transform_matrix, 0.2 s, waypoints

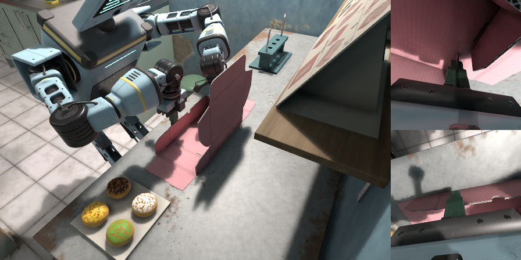R 487 -88 57, 0 -1 -100, 2 100 -1, 0. L 614 90 32, 31 5 -95, -17 99 0, 2. Camera 940 -627 657, -41 61 -67, 85 53 -3
right matrix: -1.000 0.015 0.001 0.487 0.015 1.000 -0.006 -0.088 -0.001 -0.006 -1.000 0.057; gripper: 0.000
left matrix: -0.934 -0.172 0.313 0.614 -0.164 0.985 0.052 0.090 -0.317 -0.002 -0.948 0.032; gripper: 0.002

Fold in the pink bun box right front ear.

right matrix: -1.000 0.015 0.000 0.488 0.015 1.000 -0.006 -0.087 0.000 -0.006 -1.000 0.056
left matrix: -0.905 -0.185 0.382 0.612 -0.168 0.983 0.079 0.087 -0.390 0.008 -0.921 0.021; gripper: 0.004
